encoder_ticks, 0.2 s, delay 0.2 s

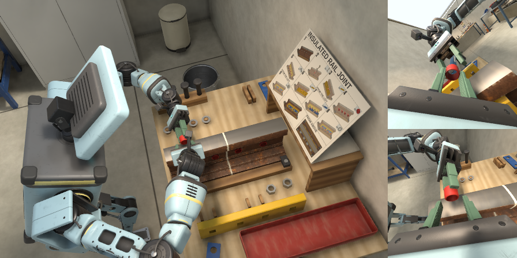R joints 129 44 -99 112 -51 39 -38, 462 -19 258, 0 81 -58, 100 0 0, 48. L joints 89 48 -69 113 -29 29 -136, 464 20 262, 2 -100 0, -51 -1 -86, 31. Torso joints 409. Base. Camera 452 -762 1316, 5 61 -79, 97 -23 -12
3513,2546,927,3325,1462,2488,1615,48,3056,2594,1260,3331,1719,2376,502,31,409,0,0,2048

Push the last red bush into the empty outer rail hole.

3515,2538,924,3325,1456,2480,1624,48,3056,2594,1260,3331,1719,2376,502,18,409,0,0,2048
